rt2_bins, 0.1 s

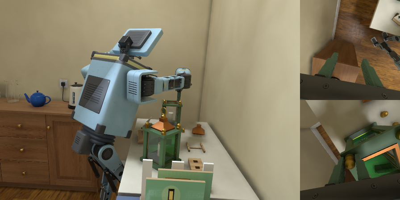R 615 -57 217, 0 0 -100, -87 -49 0, 24. L 468 401 390, 0 0 -100, -70 -72 0, 55. Base. Camera -795 -1133 622, 69 69 -24, 71 -70 5

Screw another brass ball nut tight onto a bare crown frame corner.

0 128 128 128 128 128 86 209 128 128 128 128 128 128 127 128 128 128
